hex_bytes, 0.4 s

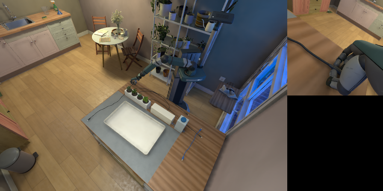R -127 1344 1298, -14 95 -28, -88 0 47, 3, tips 18 33 106, 18 58 107, 6 44 71. Base. Camera 2159, 1 77 63, 100 -2 0

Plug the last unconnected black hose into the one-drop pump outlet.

7EB80D8058267A277FFF88008008008008008008018017D6800800800
